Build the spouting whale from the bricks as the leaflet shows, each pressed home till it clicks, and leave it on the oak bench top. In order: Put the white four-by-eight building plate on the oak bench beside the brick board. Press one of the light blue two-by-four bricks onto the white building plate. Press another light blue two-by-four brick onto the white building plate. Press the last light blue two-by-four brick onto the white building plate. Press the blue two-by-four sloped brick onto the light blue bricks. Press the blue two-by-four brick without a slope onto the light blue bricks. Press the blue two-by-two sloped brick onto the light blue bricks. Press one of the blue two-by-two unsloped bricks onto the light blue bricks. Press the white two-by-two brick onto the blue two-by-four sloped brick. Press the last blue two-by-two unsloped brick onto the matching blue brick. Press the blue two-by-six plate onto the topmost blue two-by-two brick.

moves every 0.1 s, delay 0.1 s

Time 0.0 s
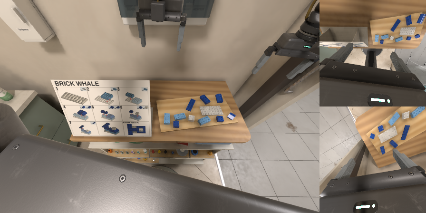C555 R604570334500600500403500523110e621498275 L500550346500600500597500477110e452467294 E513555

hold
B499500505
B498500518
R499499500 L499500500 B497500536
R497499501 L497500500 B495500552
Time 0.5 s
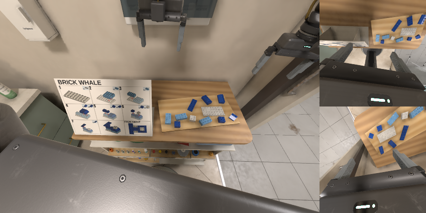C555 R604571334500600500403500523110e621499274 L500550346500600500597500477110e452467295 E513555

B494500563
R496499501 L496500500 B493500568
B493500569
B493500563
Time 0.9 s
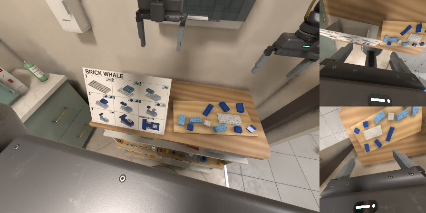C555 R603570335500600500403500523110e622498272 L500551346500600500597500477110e454467295 E513555

B495500551
R502500499 B497500536
L502500500 B498500518
R503501499
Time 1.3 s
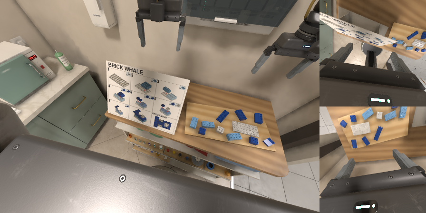C555 R604570335500600500403500523110e621498275 L500550346500600500597500477110e453467294 E513555

L503500499
hold
hold
L499500501
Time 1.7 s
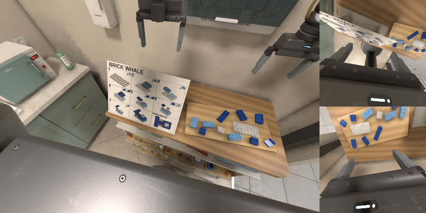C555 R604570334500600500403500523110e620499276 L500550346500600500597500477110e451467294 E513555

hold
hold
hold
E499500
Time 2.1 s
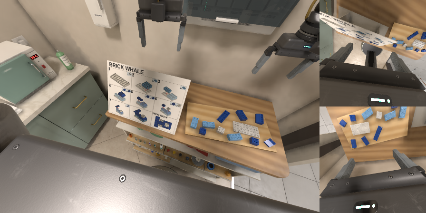C555 R604570334500600500403500523110e621499275 L500551346500600500597500477110e452467294 E513555

E486497
E458492
E424485
E396480
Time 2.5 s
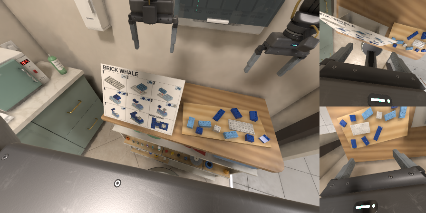C554 R595571343500600500401500515110e616499285 L490551345500600500599500485110e447468289 E508554

E384478
E393479
E420485
hold
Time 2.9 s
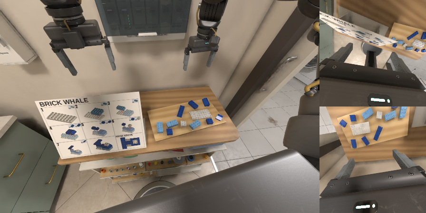C549 R536572372500600500405500470110e580501330 L441553329500600500595500530110e426469260 E482549

hold
hold
hold
hold
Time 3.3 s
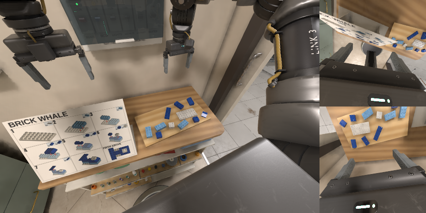C548 R520573375500600500408500460110e569501338 L430553322500600500592500540110e424470251 E476548

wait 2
R503507498500495500464e504499499
R507516497500488500500e508498497
R512527495500479500500e515502498
R516536493500472500500e520511503
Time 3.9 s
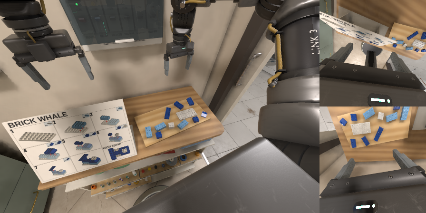C548 R521576375500600500412500453104e571501338 L430553322500600500592500540110e424470251 E476548

R519546491500466500500e523518506
R522552491500463500500e524522507
R522553491500462500500e525531510
R522554490500461500500e525536511
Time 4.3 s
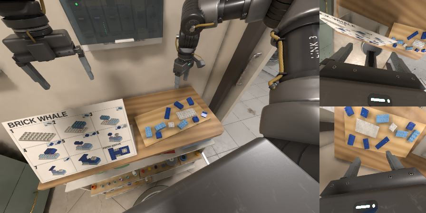C548 R529594372501600500442500418074e579507340 L430553322500600500592500540110e424470251 E476548

R522556490500460500500e524539510
R521556490500461500500e523543509
R520553491500464500500e520542507
R518547492500469500500e519539504
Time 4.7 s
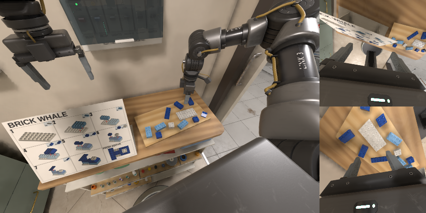C548 R538617367500600500495500400074e589523344 L430553322500600500592500540110e424470251 E476548

R514537493500476500500
R509526495500483500500
R504518498500491500500
R501514499e501513502
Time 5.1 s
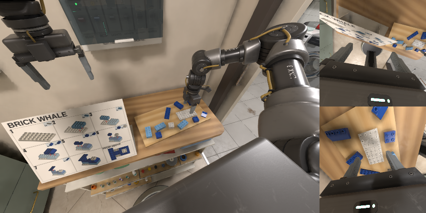C548 R543633365500600500531500405074e594535345 L430553322500600500592500540110e423470251 E476548

R500509500e503513501
R500506500e502510501
Re503506500
hold
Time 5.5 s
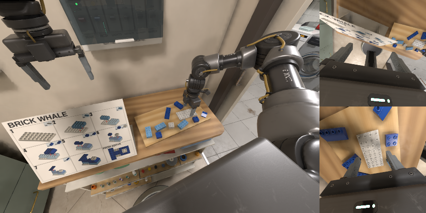C548 R544638365500600500534499406074e594540346 L430553322500600500592500540110e424470251 E476548

hold
hold
hold
hold
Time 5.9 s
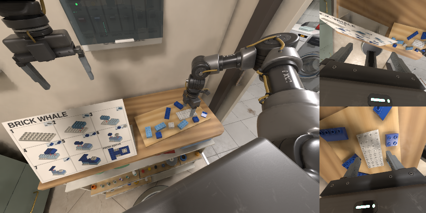C548 R544638365500600500534500406074e595541346 L430553322500600500592500540110e424470251 E476548

R499504500
R498509501
R499515501
R499518500
R500515499
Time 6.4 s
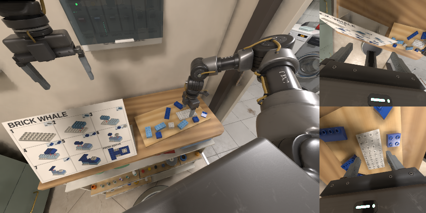C548 R543641365500600500533500406074e594543347 L430553322500600500592500540110e424470251 E476548

R500509500
R500507500
R500508500
hold
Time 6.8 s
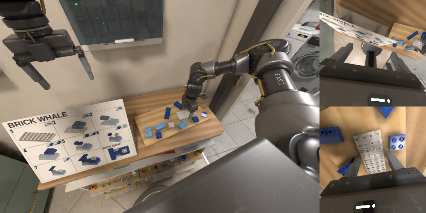C548 R543646365500600500533500406074e593546347 L430553322500600500592500540110e423470251 E476548

R500502500
hold
R500501500500500500500
R500501500500500500496
R500500500
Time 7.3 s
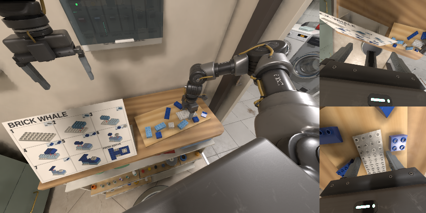C548 R543647365500600500533500406074e593547348 L430553322500600500592500540110e424470251 E476548

R500499499500500500478
hold
hold
hold
R500498500
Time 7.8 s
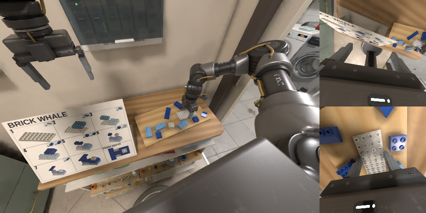C548 R543647365500600500533500406063e593547347 L430553322500600500592500540110e424470251 E476548

R500493500
R500486500e500489499
R500480500
R498477501
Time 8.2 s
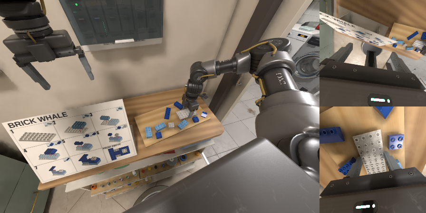C548 R543644365500600500533500406063e593546347 L430553322500600500592500540110e423470251 E476548

R491484503
R483492508500499500500
R470497515500498500500
R459497521500498500500
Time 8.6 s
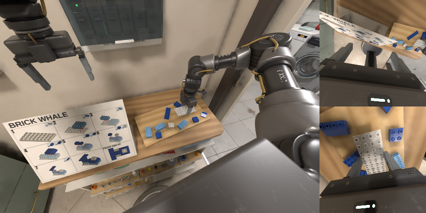C548 R539638367500600500534500406063e591542348 L430553322500600500592500540110e423470252 E476548

R450497524500497500500
R445498526501497500500e443497511
R443499527501497500500
R445500527501497500500
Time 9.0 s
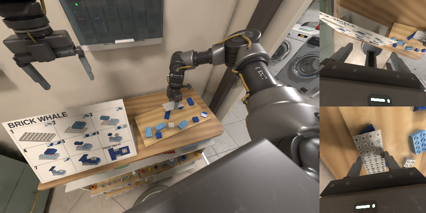C548 R518637377500600500538500407063e571540353 L430553322500600500592500540110e424469251 E476548

R448502525
R454504522500498500500
R466503517
R477504512501499500500
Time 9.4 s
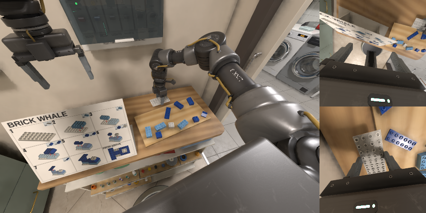C548 R497637387500600499541499409063e545543354 L430553322500600500592500540110e424470251 E476548

R489514506
R497525502
R501527500
R501522501
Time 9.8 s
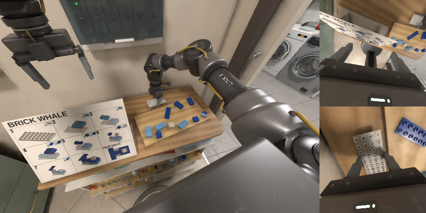C548 R493644390500600500541500409063e536549353 L430553322500600500592500540110e424470251 E476548

R500513501
R500507499
R500503499
hold
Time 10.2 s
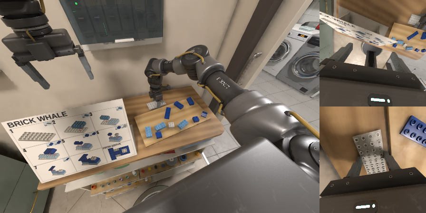C548 R493650390500600500541500409063e535553353 L430553322500600500592500540110e424470251 E476548

R500502500
hold
hold
R500501500500500500514
R500500500500500500511
